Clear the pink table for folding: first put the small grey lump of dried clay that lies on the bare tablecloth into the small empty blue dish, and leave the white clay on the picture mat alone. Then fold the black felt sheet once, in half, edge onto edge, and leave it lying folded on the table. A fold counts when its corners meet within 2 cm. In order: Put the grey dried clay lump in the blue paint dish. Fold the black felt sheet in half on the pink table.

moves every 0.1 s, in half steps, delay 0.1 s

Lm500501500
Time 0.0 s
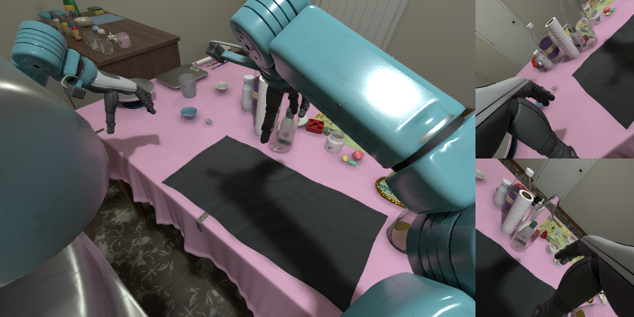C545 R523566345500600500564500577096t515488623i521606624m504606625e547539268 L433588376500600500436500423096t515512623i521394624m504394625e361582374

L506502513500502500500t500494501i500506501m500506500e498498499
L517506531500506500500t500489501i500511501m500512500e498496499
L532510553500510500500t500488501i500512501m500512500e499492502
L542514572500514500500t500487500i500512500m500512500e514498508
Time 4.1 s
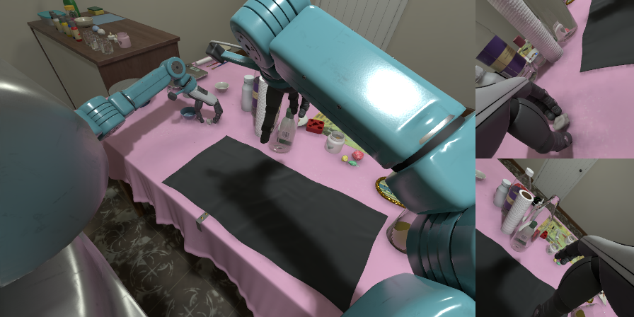C545 R523566345500600500564500577096t515488623i521606624m504606625e547539268 L474631438500600500400500491031t515477624i521431626m504431625e410591380

Lt500495500i500506500m500505500
Lt500495500i500506500m500505500
Lt500495500i500506500m500505500
Lt500495500i500507500m500505500
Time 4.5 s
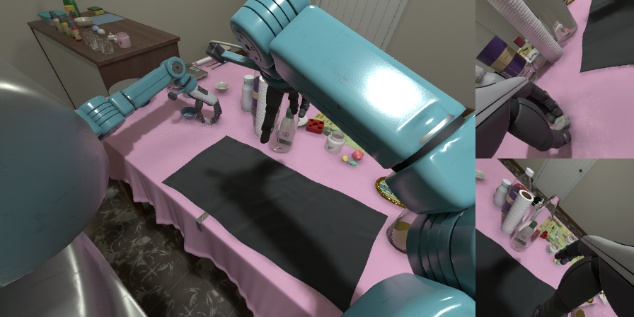C545 R523566345500600500564500577096t515488623i521606624m504606625e547539268 L474631437501600500400501491021t515473625i521437626m504438626e410591380

L497504501t500498499i500503499m500501499
Lt500494498i500504498m500501499
Lt501490497i500506497m500502498
hold
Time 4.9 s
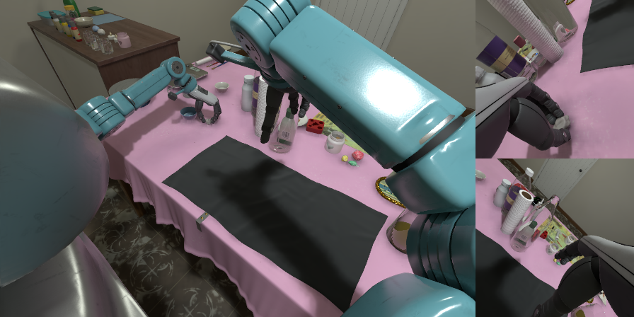C545 R523566345500600500564500577096t515488623i521606624m504606625e547539268 L474631438501600500400501491019t515472624i521438626m504439625e410591380

Lm500503499
hold
hold
L497482501500494500500
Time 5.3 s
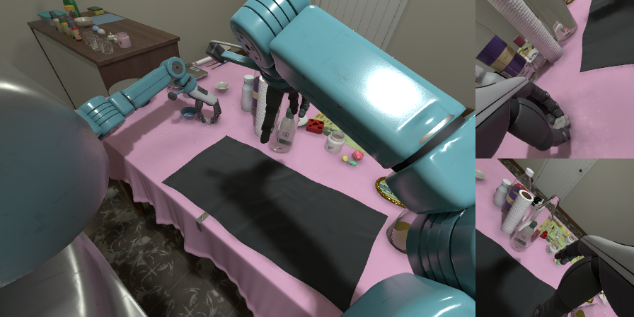C545 R523566345500600500564500577096t515488623i521606624m504606625e547539268 L474631438500600500400500491018t515471624i522438625m504439625e410591380

L491460504500490500500
L475438511500484500500
L455430518498478499500
L436442528498474499500
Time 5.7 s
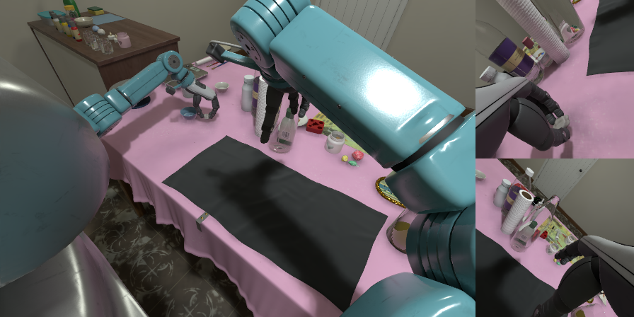C545 R523566345500600500564500577096t515488623i521606624m504606625e547539268 L470622439500600500402500482018t515471624i522438625m504439625e404589382

L426464533499472502500
L436488528499474502500
L454502520500478500500
L472510512500484500500
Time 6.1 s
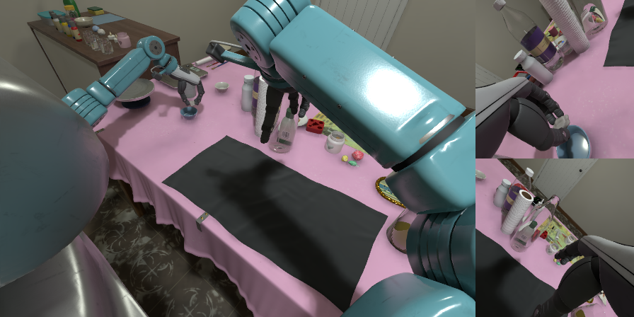C545 R523566345500600500564500577096t515488623i521606624m504606625e547539268 L456616445500600499407500464018t515471624i522438625m504439625e395588382

L487510506500488500500
L497508501
hold
hold
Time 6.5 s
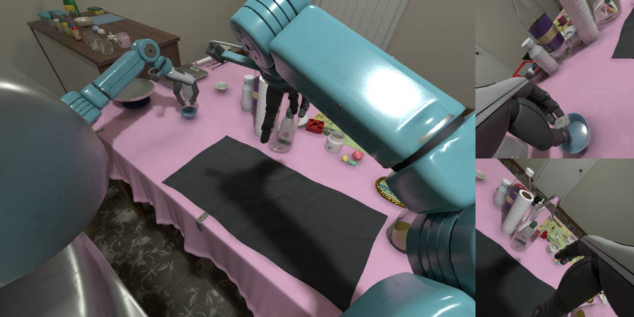C545 R523566345500600500564500577096t515488623i521606624m504606625e547539268 L454617446500600499410500457018t515471624i522438625m504439625e393589382

L500500500
L500502500
L500512500
L498524499
L498534499
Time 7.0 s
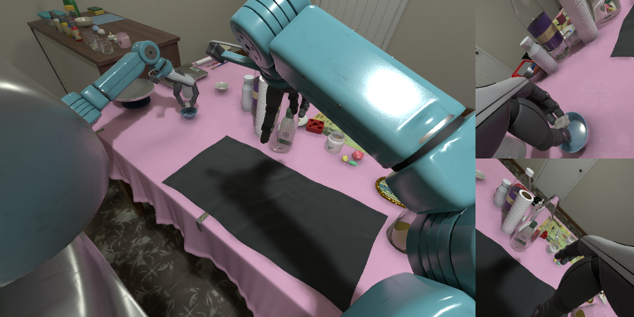C545 R523566345500600500564500577096t515488623i521606624m504606625e547539268 L454620446500600499410500457018t515471624i522438625m504439625e393591382

L498536499
L500530500
L500520500
L500512500
